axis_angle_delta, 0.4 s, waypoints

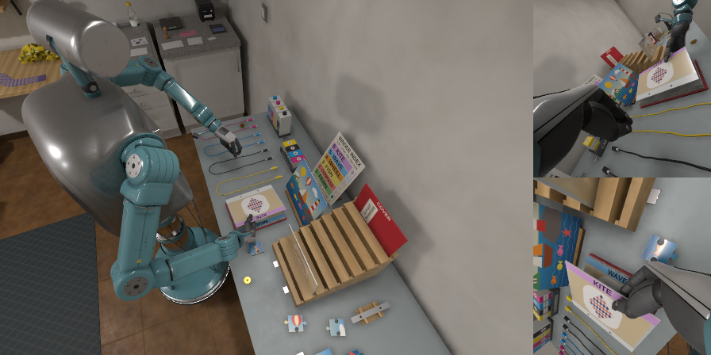R 261 -309 69, 76 64 -14, 11 -33 -94, 0, tips 15 39 124, 19 52 124, 5 49 124. L 402 -34 122, 11 -36 -93, -27 89 -37, 0, tips 14 -39 124, 22 -48 125, 4 -49 125. Base. Camera -35 -711 1020, 41 43 -80, 74 -67 1

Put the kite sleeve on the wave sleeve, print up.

right position: 0.1 0.1 -0.5; rotation: -0.95 0.30 0.00 2.6; thumb: 0.1 3.0 -1.5; index: 0.1 -1.7 -0.9; middle: 0.0 -1.0 -0.6
left position: 0.0 0.0 0.0; thumb: 0.1 -0.2 -0.1; index: 0.1 -0.2 0.0; middle: 0.0 0.0 0.0
